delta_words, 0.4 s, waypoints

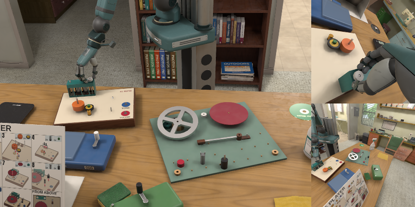R -344 793 1373, 3 100 -3, -78 0 -63, 28, tips 15 26 124, 24 69 125, 7 69 125. Base. Camera 924, -4 57 82, 100 6 0

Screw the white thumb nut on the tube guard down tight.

R right 2 up 1 near 2 tipaway 10 ccw 21 tipleft 11 open 1t500500500i500500500m500500500 B500500500
